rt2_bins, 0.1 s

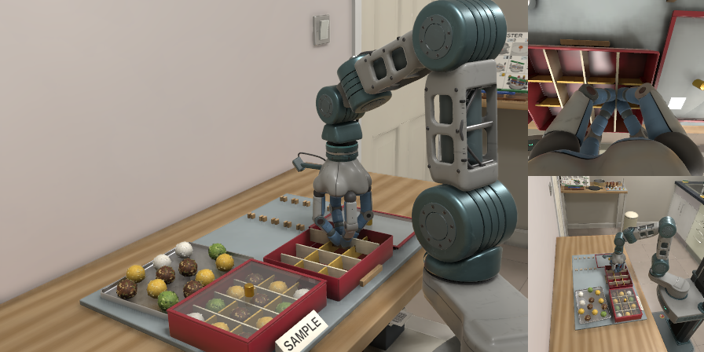R 440 -219 55, -1 0 -100, -68 -74 0, 3, tips 0 -11 157, 12 0 157, 0 11 157, -12 0 157. Base. Camera -88 697 520, 59 -75 -30, -80 -60 -5

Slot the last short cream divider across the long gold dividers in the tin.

0 128 128 125 128 128 128 254 128 128 128 128 128 128 128 128 128 128 128 128 128 128 128
